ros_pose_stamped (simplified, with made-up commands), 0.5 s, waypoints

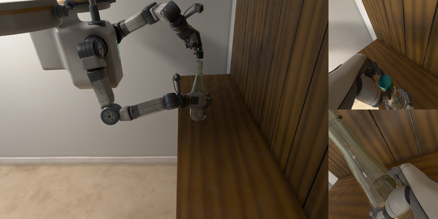R 504 -78 113, 13 90 -42, 99 -14 1, 64, tips 16 4 125, 22 81 125, 5 84 126, -13 86 122, -27 84 110. L 499 -93 331, 31 -13 -94, -36 -93 1, 16, tips 16 -25 124, 16 -67 125, 6 -45 62, -10 -43 56, -22 -42 51. Camera 427 -1026 599, -9 86 -50, 100 7 -7
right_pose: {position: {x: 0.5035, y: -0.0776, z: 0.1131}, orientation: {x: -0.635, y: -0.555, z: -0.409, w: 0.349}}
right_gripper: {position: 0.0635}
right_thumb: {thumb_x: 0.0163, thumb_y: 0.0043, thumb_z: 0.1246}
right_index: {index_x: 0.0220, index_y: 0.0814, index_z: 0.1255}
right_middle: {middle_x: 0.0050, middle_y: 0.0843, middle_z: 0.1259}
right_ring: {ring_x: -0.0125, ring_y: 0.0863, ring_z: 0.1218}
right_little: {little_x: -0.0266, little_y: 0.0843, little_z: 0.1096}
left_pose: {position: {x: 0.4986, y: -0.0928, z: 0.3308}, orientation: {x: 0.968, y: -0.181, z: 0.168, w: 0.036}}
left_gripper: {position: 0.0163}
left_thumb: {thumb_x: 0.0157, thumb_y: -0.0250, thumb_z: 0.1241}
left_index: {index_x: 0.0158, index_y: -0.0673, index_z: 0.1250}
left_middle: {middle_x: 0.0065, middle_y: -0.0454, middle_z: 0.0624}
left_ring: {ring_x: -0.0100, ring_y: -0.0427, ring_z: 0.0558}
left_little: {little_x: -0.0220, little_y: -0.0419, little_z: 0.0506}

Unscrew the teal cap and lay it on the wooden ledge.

right_pose: {position: {x: 0.5044, y: -0.0785, z: 0.1115}, orientation: {x: -0.634, y: -0.554, z: -0.409, w: 0.351}}
right_gripper: {position: 0.0486}
right_thumb: {thumb_x: 0.0163, thumb_y: 0.0556, thumb_z: 0.1156}
right_index: {index_x: 0.0206, index_y: 0.0497, index_z: 0.1184}
right_middle: {middle_x: 0.0049, middle_y: 0.0661, middle_z: 0.1220}
right_ring: {ring_x: -0.0125, ring_y: 0.0783, ring_z: 0.1211}
right_little: {little_x: -0.0258, little_y: 0.0804, little_z: 0.1102}
left_pose: {position: {x: 0.4999, y: -0.0932, z: 0.3350}, orientation: {x: 0.968, y: -0.181, z: 0.168, w: 0.036}}
left_gripper: {position: 0.0012}
left_thumb: {thumb_x: 0.0169, thumb_y: -0.0380, thumb_z: 0.1210}
left_index: {index_x: 0.0172, index_y: -0.0552, index_z: 0.1220}
left_middle: {middle_x: 0.0065, middle_y: -0.0446, middle_z: 0.0630}
left_ring: {ring_x: -0.0105, ring_y: -0.0422, ring_z: 0.0564}
left_little: {little_x: -0.0215, little_y: -0.0420, little_z: 0.0509}
